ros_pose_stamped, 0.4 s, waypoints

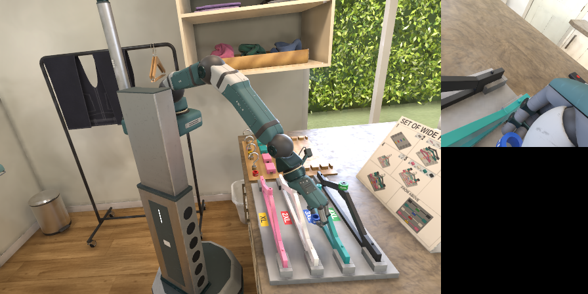R -117 -708 101, 23 -8 -97, -57 -81 -7, 19, tips 15 28 124, 21 60 125, 4 64 125. Base. Camera -733 -844 603, 73 56 -39, 57 -82 -10
pose: {position: {x: -0.1167, y: -0.7082, z: 0.1012}, orientation: {x: 0.945, y: -0.304, z: 0.124, w: 0.001}}
gripper: {position: 0.0186}
thumb: {thumb_x: 0.0154, thumb_y: 0.0283, thumb_z: 0.1244}
index: {index_x: 0.0213, index_y: 0.0599, index_z: 0.1253}
middle: {middle_x: 0.0043, middle_y: 0.0640, middle_z: 0.1253}
base: {forward: 0.0000, left: 0.0000, turn_left: 0.000}

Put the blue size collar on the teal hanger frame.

pose: {position: {x: -0.1044, y: -0.7035, z: 0.1404}, orientation: {x: 0.948, y: -0.295, z: 0.121, w: -0.002}}
gripper: {position: 0.0036}
thumb: {thumb_x: 0.0162, thumb_y: 0.0368, thumb_z: 0.1223}
index: {index_x: 0.0209, index_y: 0.0543, index_z: 0.1235}
middle: {middle_x: 0.0044, middle_y: 0.0604, middle_z: 0.1242}
